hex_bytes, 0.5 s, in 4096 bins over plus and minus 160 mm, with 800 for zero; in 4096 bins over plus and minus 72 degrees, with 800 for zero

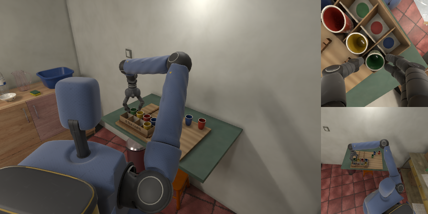R -186 701 1200, 0 100 0, -100 0 -9, 57, tips 0 -40 177, 15 39 178, -15 39 178. Camera 803, 1 49 87, 100 -2 0

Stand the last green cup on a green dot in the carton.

9944996828008008009F5800800800800800800800800800
